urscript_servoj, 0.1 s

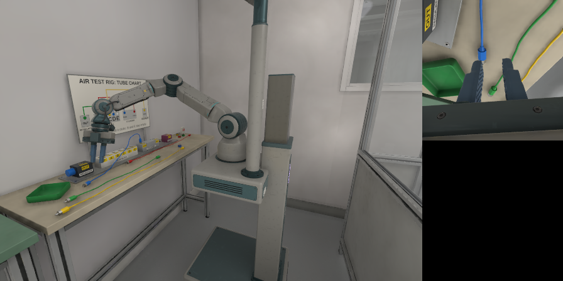R joints 6 58 66 88 133 -56 126, 534 367 95, -3 28 -96, -87 -48 -11, 23. Torso joints 467. Base. Camera -229 847 376, 42 -87 -25, -90 -43 -1
servoj([0.1078, 1.0197, 1.1576, 1.5418, 2.3272, -0.9846, 2.1979])
rq_move(202)
set_torso([0.467])
set_base([0.000, 0.000, 0.0000])

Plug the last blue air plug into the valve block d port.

servoj([0.0709, 1.1362, 1.1617, 1.4338, 2.3877, -0.9830, 2.1870])
set_base([0.000, 0.000, 0.0002])
